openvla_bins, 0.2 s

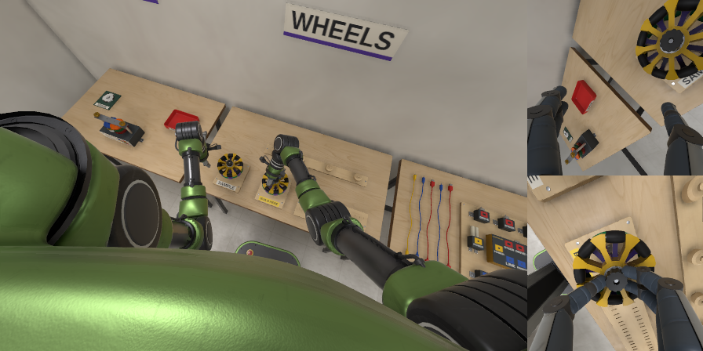R 55 16 977, 5 35 93, 60 -76 26, 21, tips 0 -19 144, 12 18 146, -12 19 146. L -264 -117 944, -8 -17 98, 12 98 18, 126, tips 0 75 145, 12 -74 147, -12 -74 147. Base. Camera 1034, 0 -40 -92

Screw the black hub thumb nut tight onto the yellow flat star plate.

129 128 128 128 139 158 11 128 128 128 128 128 128 128 128 128 128 128 128 128 128 128 255 128 128 128 128 128 128 128 128 128 128 128 128
